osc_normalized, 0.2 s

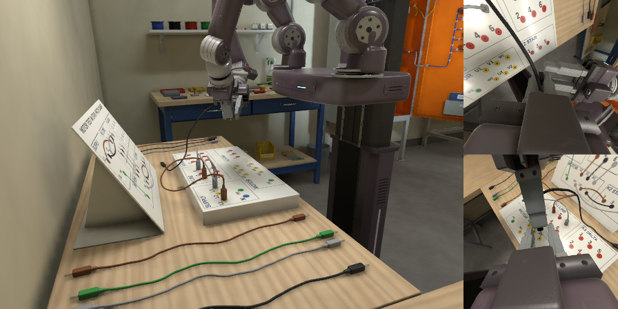R 327 -70 1024, 40 71 -58, 87 -49 0, 30. L 342 -46 1037, -29 -49 -82, -40 -72 57, 12. Base. Camera 635 876 1210, -29 -90 -31, -95 32 -3

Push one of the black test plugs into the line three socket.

[-0.014, -0.110, 0.057, -0.115, -0.037, 0.038, 0.37, 0.060, 0.025, -0.032, 0.090, -0.050, 0.000, 1.00, 0.000, 0.000, 0.000]
